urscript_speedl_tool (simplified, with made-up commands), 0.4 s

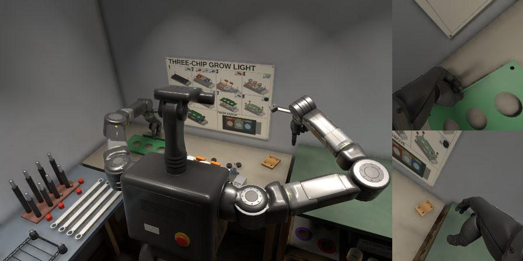R 368 663 930, 0 100 0, 42 0 91, 66, tips 15 6 124, 24 87 126, 6 87 126, -10 40 66, -21 39 60. L -303 867 1303, -16 92 -36, -39 -39 -84, 2, tips 15 -36 125, 23 -52 125, 6 -53 125, -10 -41 57, -22 -41 52. Base. Camera 896, -4 54 84, 100 7 0

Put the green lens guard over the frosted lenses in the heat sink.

right: speedl(in_tool([0.000, 0.000, 0.000, 0.00, 0.00, 0.00]), a=5)
right: rq_move(80)
right: set_thumb([0.000, 0.000, 0.000])
right: set_index([0.000, 0.000, 0.000])
right: set_middle([0.000, 0.000, 0.000])
right: set_ring([0.000, 0.000, 0.000])
right: set_little([0.000, 0.000, 0.000])
left: speedl(in_tool([-0.001, 0.015, -0.037, -0.07, -0.01, 0.02]), a=5)
left: rq_move(255)
left: set_thumb([0.000, 0.000, 0.000])
left: set_index([0.000, 0.000, 0.000])
left: set_middle([0.000, 0.000, 0.000])
left: set_ring([0.001, -0.004, -0.002])
left: set_little([-0.001, -0.003, -0.003])
set_base([0.000, 0.000, 0.000])
